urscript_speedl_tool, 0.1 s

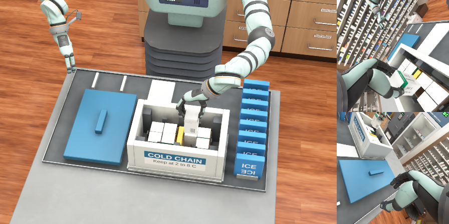R -339 1377 1381, 0 100 0, 28 0 -96, 48, tips 13 9 104, 18 69 105, 3 69 105. L 74 1358 1141, -4 99 -16, 98 1 -19, 37, tips 12 -14 104, 18 -63 105, 3 -63 105. Base. Camera 1579, 0 76 65, 100 0 0

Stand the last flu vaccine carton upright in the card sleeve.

speedl(in_tool([0.000, 0.000, 0.000, 0.00, 0.00, 0.00]), a=5) # right
rq_move(104) # right
set_thumb([0.000, 0.000, 0.000]) # right
set_index([0.000, 0.000, 0.000]) # right
set_middle([0.000, 0.000, 0.000]) # right
speedl(in_tool([-0.010, -0.001, 0.094, 0.00, 0.00, -0.03]), a=5) # left
rq_move(186) # left
set_thumb([0.000, 0.000, 0.000]) # left
set_index([0.000, 0.000, 0.000]) # left
set_middle([0.000, 0.000, 0.000]) # left
set_base([0.000, 0.000, 0.00])
